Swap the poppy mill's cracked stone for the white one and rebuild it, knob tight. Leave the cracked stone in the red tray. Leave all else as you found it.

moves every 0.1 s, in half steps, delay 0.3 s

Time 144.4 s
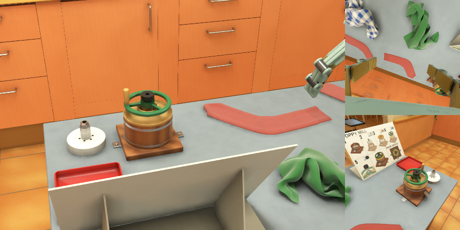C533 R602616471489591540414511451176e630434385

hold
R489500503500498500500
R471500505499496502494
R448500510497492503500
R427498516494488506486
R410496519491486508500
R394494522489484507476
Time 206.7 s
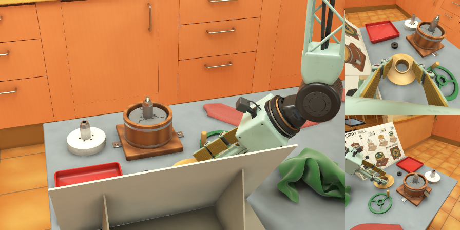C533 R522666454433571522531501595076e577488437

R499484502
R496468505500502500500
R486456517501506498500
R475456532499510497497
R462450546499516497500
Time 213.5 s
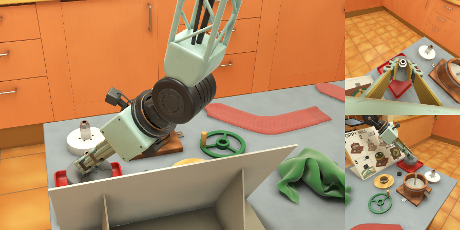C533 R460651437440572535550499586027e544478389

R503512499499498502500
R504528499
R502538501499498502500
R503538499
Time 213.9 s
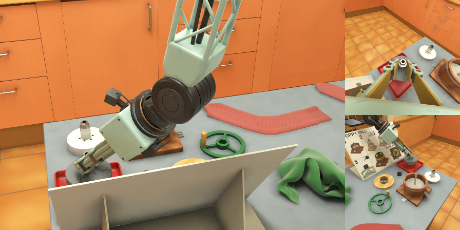C533 R460652437440572535550500587027e543479389

R503530499
R500520500500500500520
R501508498
hold
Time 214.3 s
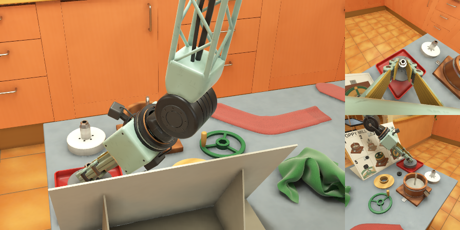C533 R460660437439572534549501587027e539486393

hold
hold
hold
hold
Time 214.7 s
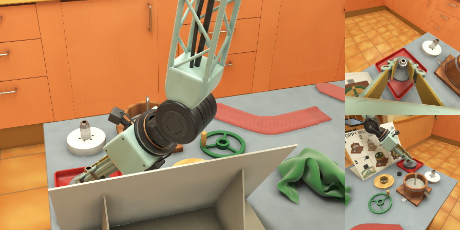C533 R460661437439572534549501587048e538487393

hold
R500482500
R499460502500502500500
R501438504500506500500
R499428508500508500500
R496416520500512500500
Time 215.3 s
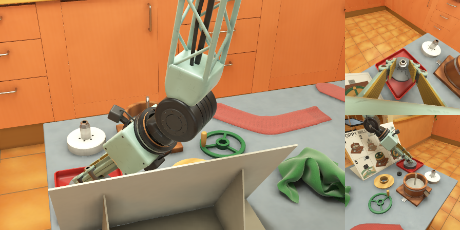C533 R460657437439571534550501587048e540483392

R493412535502518501500
R486428556502522501500
R481452572504524501500
R478486587504524501500
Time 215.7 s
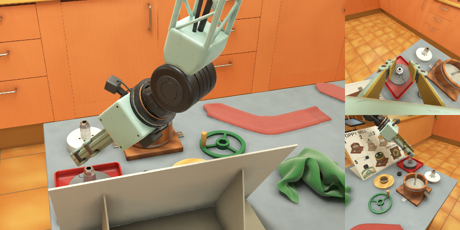C533 R459640442442571540557501582048e549471386

R475510595505526504500
R475528597505528504500
R477538591507526504500
R479544584508524502500
